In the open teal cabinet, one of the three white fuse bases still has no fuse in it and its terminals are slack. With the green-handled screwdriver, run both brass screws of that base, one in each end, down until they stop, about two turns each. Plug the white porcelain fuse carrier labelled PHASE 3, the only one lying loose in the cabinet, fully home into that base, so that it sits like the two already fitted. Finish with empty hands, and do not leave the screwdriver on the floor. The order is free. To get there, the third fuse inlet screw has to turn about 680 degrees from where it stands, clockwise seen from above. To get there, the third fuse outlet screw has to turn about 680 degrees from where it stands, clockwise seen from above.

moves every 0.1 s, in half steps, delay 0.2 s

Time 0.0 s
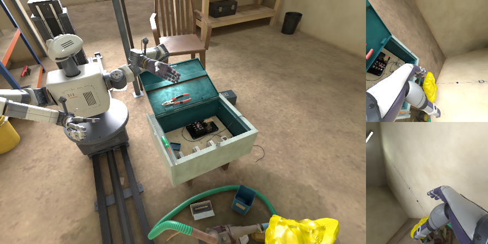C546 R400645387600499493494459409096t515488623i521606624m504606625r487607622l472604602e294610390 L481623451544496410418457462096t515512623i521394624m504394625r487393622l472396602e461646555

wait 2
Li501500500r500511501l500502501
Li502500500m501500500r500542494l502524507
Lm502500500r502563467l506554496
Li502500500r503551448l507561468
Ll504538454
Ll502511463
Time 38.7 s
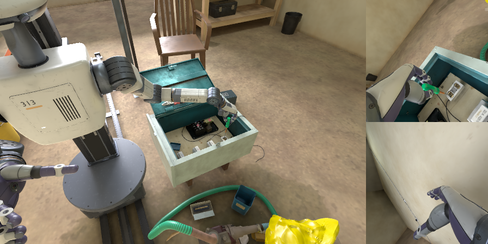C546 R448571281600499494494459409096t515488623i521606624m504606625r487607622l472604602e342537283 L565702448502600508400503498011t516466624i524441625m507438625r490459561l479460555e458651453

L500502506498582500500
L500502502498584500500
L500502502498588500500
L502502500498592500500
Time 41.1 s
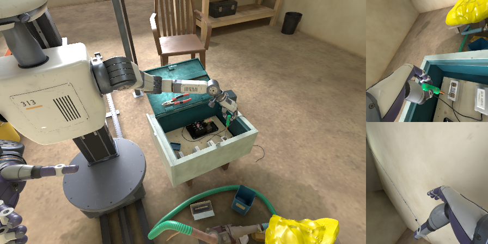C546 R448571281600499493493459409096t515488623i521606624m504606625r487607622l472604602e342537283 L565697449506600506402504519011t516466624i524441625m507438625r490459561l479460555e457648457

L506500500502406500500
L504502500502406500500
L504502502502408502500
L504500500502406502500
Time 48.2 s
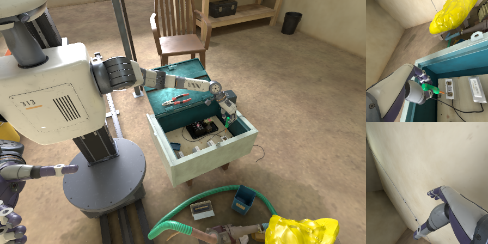C546 R448571281600499493493459409096t515488623i521606624m504606625r487607622l472604602e342537283 L564702449508600503424504565011t515466624i524441625m507438625r490459561l479460555e463638463

L502500502498572500500
L502500502498550500500
L500500500500528500500
L500500500500512500500
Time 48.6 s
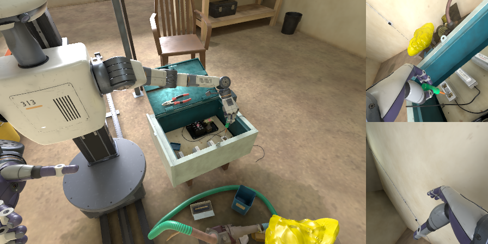C546 R448571281600499493493459409096t515488623i521606624m504606625r487607622l472604602e342537283 L564702449509600497473505596011t515466624i524441625m507438625r490459561l479460555e482634458

hold
hold
hold
hold
L500502500
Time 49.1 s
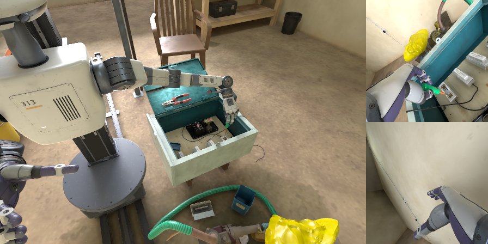C546 R448571281600499493493459409096t515488623i521606624m504606625r487607622l472604602e342537283 L564702449508600496478506597011t515466624i524441625m507438625r490459561l479460555e484634457

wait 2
L500488500
L500474500500498502500
L500474502500486500500
L500482502498468500500
L500494502498440500500
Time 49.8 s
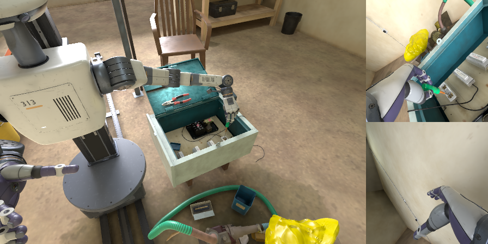C546 R448571281600499493494459409096t515488623i521606624m504606625r487607622l472604602e342537283 L564699449508600496477505597011t515466624i524441625m507438625r490459561l479460555e481633459

L500498498500416500500
L500498496500408500500e409528517
L500496494500410498500e422552488
L502498494500412498500e439562468
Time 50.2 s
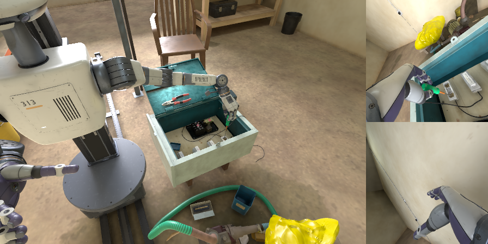C546 R448571281600499494494459409096t515488623i521606624m504606625r487607622l472604602e342537283 L564698450508600500442505581011t515466624i524441625m507438625r490459561l479460555e470636462

L504500496500410498500
L506500496500408498500e474564443
L506500496500404498500
L504500498502402500500
